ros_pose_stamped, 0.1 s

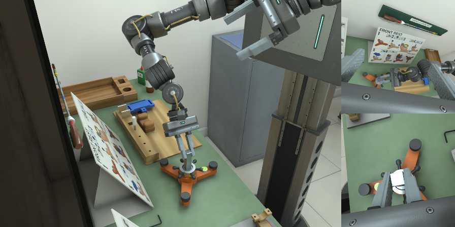R 461 -131 135, 22 55 -81, 93 -37 0, 20. L 483 26 590, 51 -65 -56, -57 -75 34, 110. Base. Camera 1062 406 843, -58 -59 -56, -71 71 -2
right_pose: {position: {x: 0.4612, y: -0.1312, z: 0.1345}, orientation: {x: -0.786, y: -0.535, z: -0.258, w: 0.174}}
right_gripper: {position: 0.0196}
left_pose: {position: {x: 0.4828, y: 0.0263, z: 0.5903}, orientation: {x: 0.858, y: -0.209, z: 0.368, w: 0.290}}
left_gripper: {position: 0.1100}
base: {forward: 0.0000, left: 0.0000, turn_left: 0.000}

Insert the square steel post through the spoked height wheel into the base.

right_pose: {position: {x: 0.4604, y: -0.1311, z: 0.1292}, orientation: {x: -0.785, y: -0.535, z: -0.257, w: 0.176}}
right_gripper: {position: 0.0094}
left_pose: {position: {x: 0.4824, y: 0.0265, z: 0.5904}, orientation: {x: 0.858, y: -0.209, z: 0.368, w: 0.290}}
base: {forward: -0.0001, left: 0.0000, turn_left: 0.000}
